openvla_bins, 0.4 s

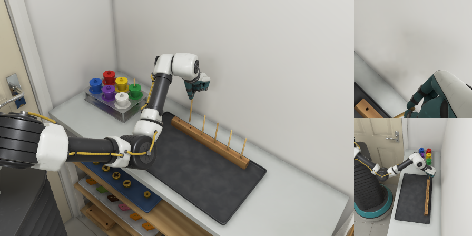R 57 -86 1227, -4 74 67, 48 -58 66, 0, tips 15 39 124, 16 54 125, 7 43 69, -10 40 61, -21 39 55. Base. Camera 1815, 5 -74 -67

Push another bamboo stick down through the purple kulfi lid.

79 82 115 130 104 106 0 128 127 128 128 129 128 128 129 126 128 128 127 128 129 127 128 128 128
